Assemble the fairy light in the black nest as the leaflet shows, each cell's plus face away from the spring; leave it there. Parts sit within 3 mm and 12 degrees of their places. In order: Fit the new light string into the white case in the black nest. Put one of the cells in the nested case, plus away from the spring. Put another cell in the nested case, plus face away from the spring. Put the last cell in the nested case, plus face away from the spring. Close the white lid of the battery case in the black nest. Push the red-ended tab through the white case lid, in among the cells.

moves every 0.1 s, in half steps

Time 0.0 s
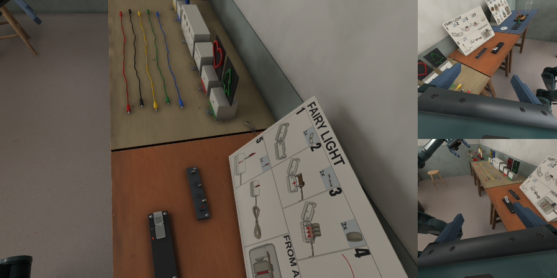C553 R446581206506534594598479502110e391610130 L408575363575542448434540437110e315588351

hold
B502502497
B506506490
B513511480
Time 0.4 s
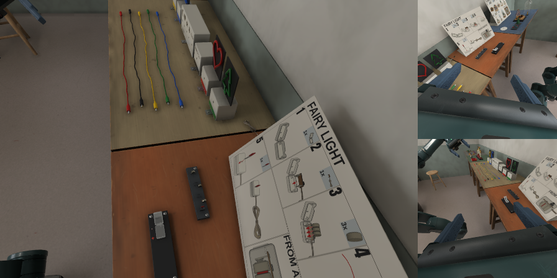C553 R446581206508534594598479500110e391610131 L411575364574542447433540438110e317588353

B520516471
B526521462
B531526455
B536529448
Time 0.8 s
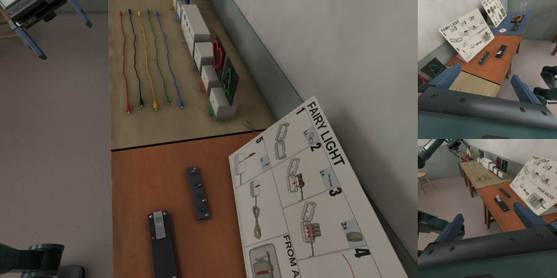C553 R452581206519534592597479488110e388610137 L437575366567542438425540447110e339588366

B539531443
B541532440
B542534438
B542534438
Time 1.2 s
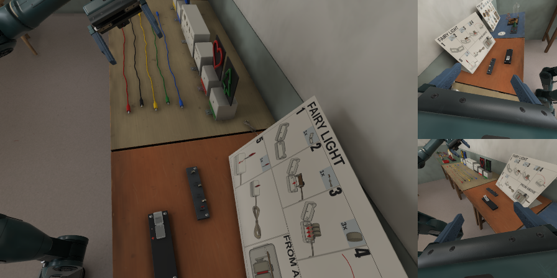C553 R461581204536534587593479470110e385610148 L475575365554542427417540461110e378588381

B541533440
B539531443
B536528448
B531524455
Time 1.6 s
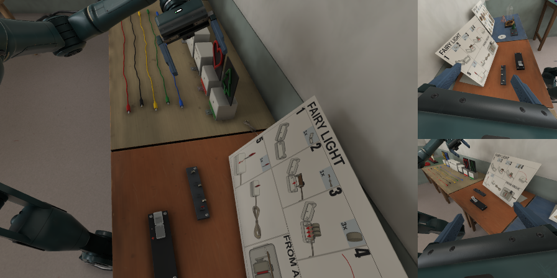C553 R469581201549535580587479455110e384610159 L509575357541542419412540476110e417588390

B526521462
B519516470
B513511480
B506506490
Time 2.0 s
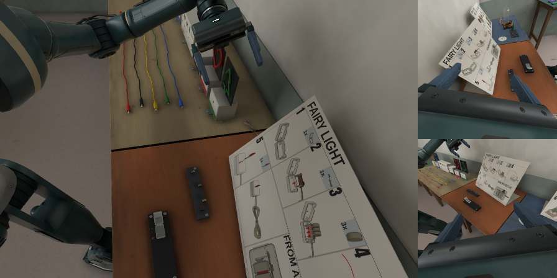C553 R472581199555535576583479449110e384610164 L524575351535542416410540483110e439588391

hold
hold
hold
hold
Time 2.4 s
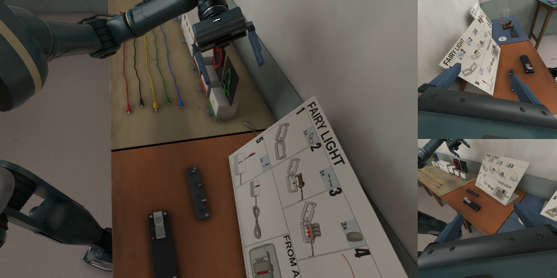C553 R472581199556534576583479448110e384610165 L525575351535542416410540483110e440588392

hold
hold
L505508494503506490460
L509518487507514480460
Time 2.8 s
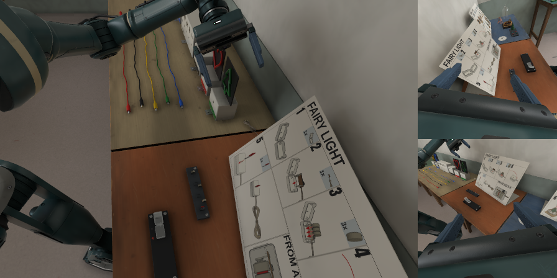C553 R472581199556534576583479448110e384610165 L526576350534541416412545486104e440589391

L515528483511524471460
L520534483516530462460
L523536485518532461460
L527536490520532463460
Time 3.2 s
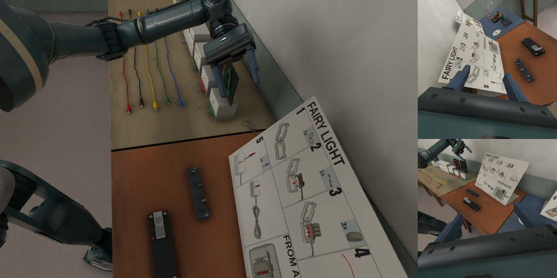C553 R472581199556534575583479448110e384610165 L530583347526544414426567511068e445589390

L531534495523532462462
L533534499526534464500
L535532503528534468500
L537532507530534470500
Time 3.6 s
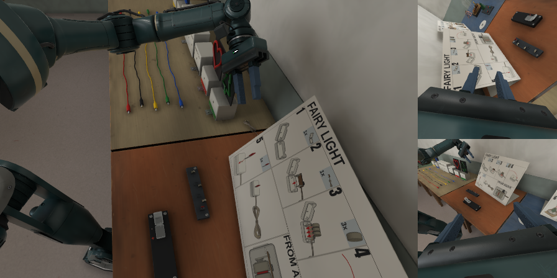C553 R472581199556534575583479448110e384610165 L538591347517555418452577542035e455583390

L539532514530534470500
L540532517532534474500
L540532520533534475500
L541532522535536476500
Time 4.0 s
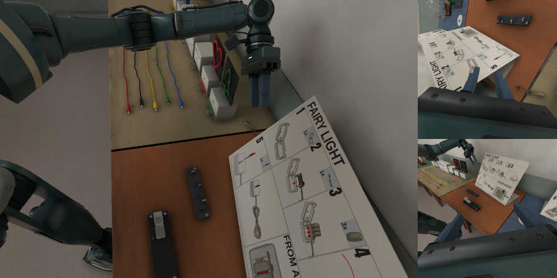C553 R472581199556534575583479448110e384610165 L546598351510571430481570568035e466577386

L541532525535538479500
L539530528536538482500
L536530529536538484500
L533532529535540486500
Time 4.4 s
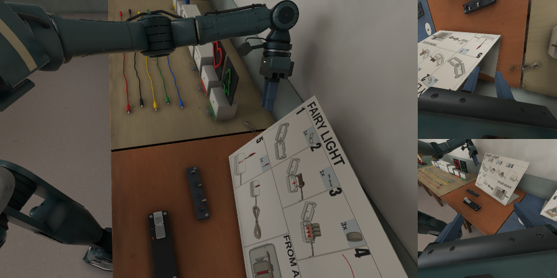C553 R472581199556534575583479448110e384610165 L554605357502586449511550586035e479574378

L529534531534540488500
L525534533535542489500
L522534531534542490500
L519536529532544494500
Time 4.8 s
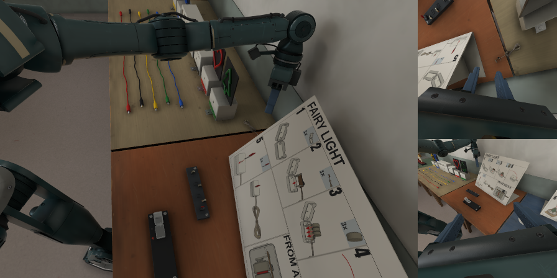C553 R472581199556534575583479448110e384610165 L559613364496596473542526587035e487571370

L513540529531546495500
L510544527530546497500
L503546522528546498500
L499546519524546501500
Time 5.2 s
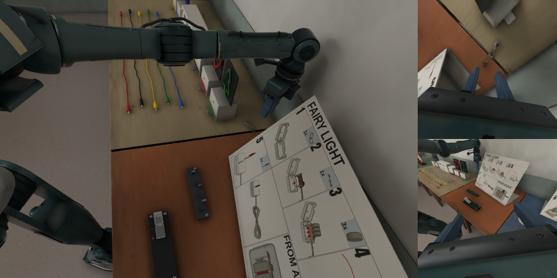C553 R472581199556534576583479448110e384610165 L560622369492600496570508571035e490571365

L495548516522546501500
L493546512519542501500
L491538509513534502500
L492528504510526503500
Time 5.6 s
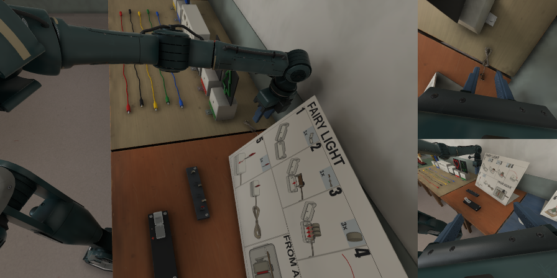C553 R472581199556534576583479448110e384610165 L559632372491599511588502548035e489575366

L493522502509518501500
L494518501504514501500
L496514502502510501500
L497508500502508501500
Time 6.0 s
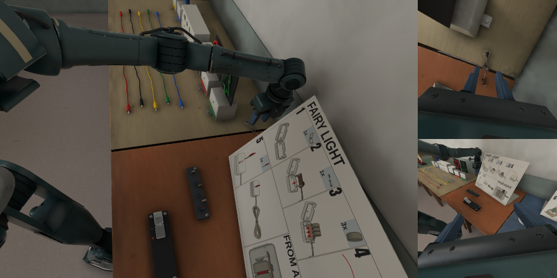C553 R472581199556534576583479448110e384610165 L558635372492598516592501539035e488577367

L498504499
hold
hold
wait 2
L499514502
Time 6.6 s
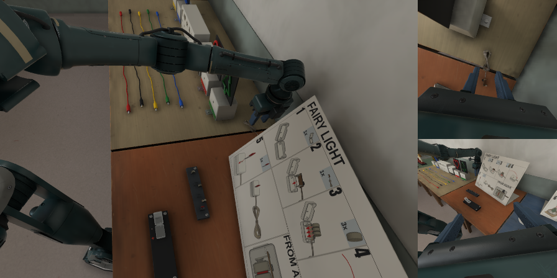C553 R472581199556534576583479448110e384610165 L558636372492598516592501538035e487577367

L498528503
L498536503
L499534502
L499528502
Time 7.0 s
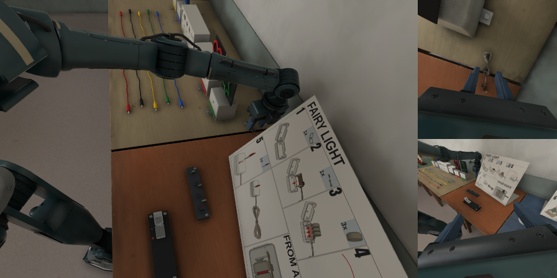C553 R472581199556534576583479448110e384610165 L557643373492598516592501538035e487579365

L499520502
L500510500
hold
L500500500
L500500500
hold
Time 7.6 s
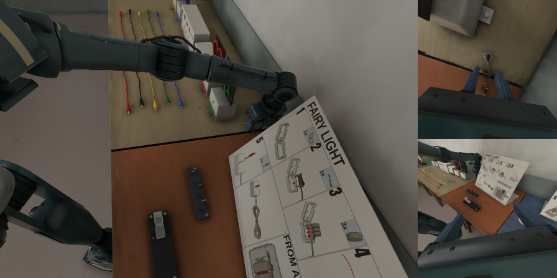C553 R472581199556534576583479448110e384610165 L557645373492598516592501538035e487580365

L500504500
L500510500
L500512500
L500512500
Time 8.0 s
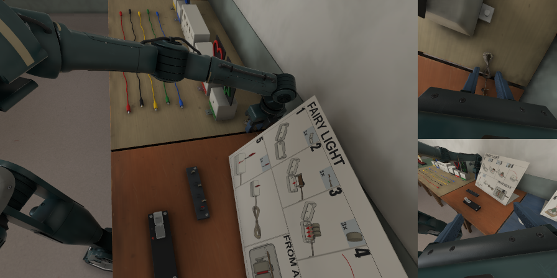C553 R472581199556534576583479448110e384610165 L557646373492598516592501538035e487581364

L500500500
hold
hold
hold
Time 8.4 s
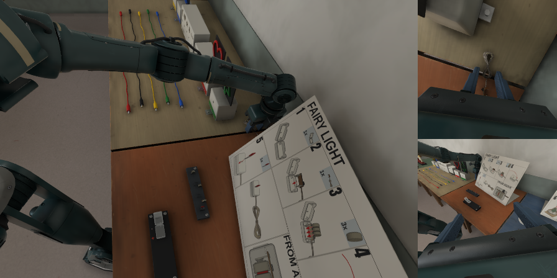C553 R472581199556534576583479448110e384610165 L557646373492598516592501538035e487581364

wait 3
L500502500500498500465
hold
hold
L502502501
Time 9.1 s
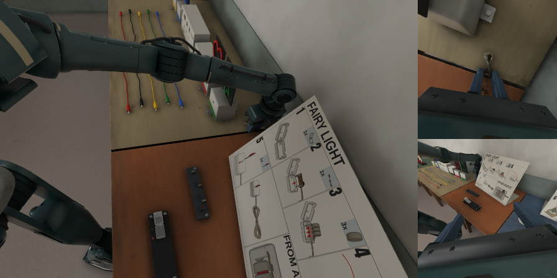C553 R472581199556534576583479448110e384610165 L557646373492598516592501539018e488581364

hold
hold
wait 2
L497482500503506500500
L496460499504514498500
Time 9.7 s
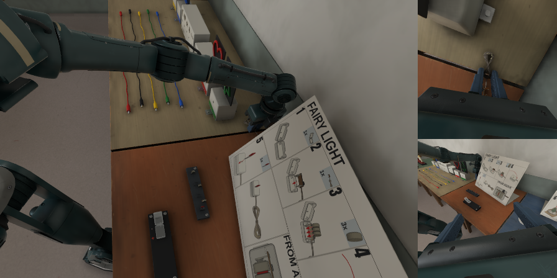C553 R472581199556534576583479448110e384610165 L557645373492598517593501538017e487580365

L492446497504528498500
L486442495505540496500
L481444491508546496500
L480448490508550496500
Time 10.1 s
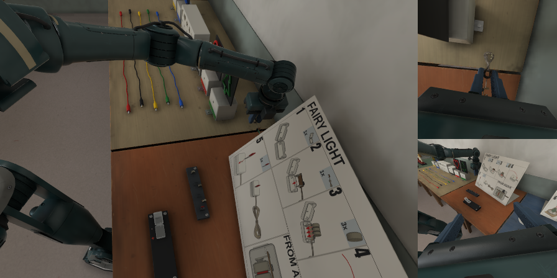C553 R472581199556534576583479448110e384610165 L554633372501597523599496512017e481577375

L479454487507550498500
L478458486508548496500
L476462485508548496500
L475464484508548496500
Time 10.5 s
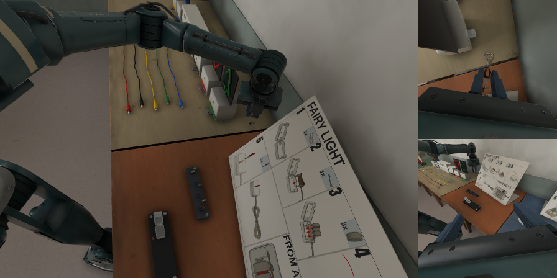C553 R472581199556534576583479448110e384610165 L550623369514595527596494474017e473571384

L474466481506548495500
L474470481506548495500
L471474482508548496500
L468476479508548496500
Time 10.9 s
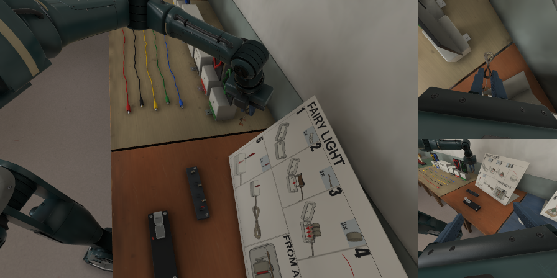C553 R472581199556534576583479448110e384610165 L544616365527593525580493441017e466563391

L467478478507548498500
L468478479507546498500
L473482483507538498500
L479488487504526498500
